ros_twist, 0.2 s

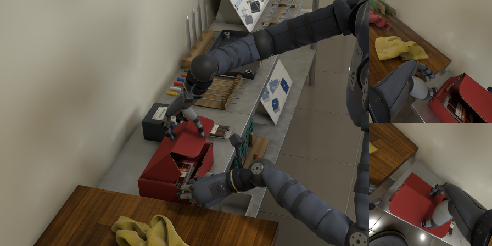R 569 48 182, -22 4 -97, 96 -17 -22, 76, tips 14 1 125, 24 92 125, 6 93 124, -10 40 66, -21 39 60. L 549 200 124, 65 -57 -50, -66 -75 0, 23, tips 15 -28 124, 24 -65 126, 6 -65 125, -10 -41 66, -22 -39 59. Camera 293 1419 1182, 16 -81 -57, -99 -15 -7

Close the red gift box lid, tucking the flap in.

right_twist: {linear: {x: 0.000, y: 0.000, z: 0.000}, angular: {x: 0.00, y: 0.00, z: 0.00}}
right_gripper: {position: 0.075}
right_thumb: {thumb_x: 0.000, thumb_y: 0.000, thumb_z: 0.000}
right_index: {index_x: 0.000, index_y: 0.000, index_z: 0.000}
right_middle: {middle_x: 0.000, middle_y: -0.003, middle_z: 0.005}
right_ring: {ring_x: 0.000, ring_y: 0.000, ring_z: 0.000}
right_little: {little_x: 0.000, little_y: 0.000, little_z: 0.000}
left_twist: {linear: {x: 0.000, y: 0.002, z: 0.002}, angular: {x: 0.00, y: 0.00, z: 0.00}}
left_gripper: {position: 0.023}
left_thumb: {thumb_x: 0.000, thumb_y: 0.000, thumb_z: 0.000}
left_index: {index_x: 0.000, index_y: 0.000, index_z: 0.000}
left_middle: {middle_x: 0.000, middle_y: 0.000, middle_z: 0.000}
left_ring: {ring_x: 0.000, ring_y: 0.000, ring_z: 0.000}
left_little: {little_x: 0.000, little_y: 0.001, little_z: 0.005}
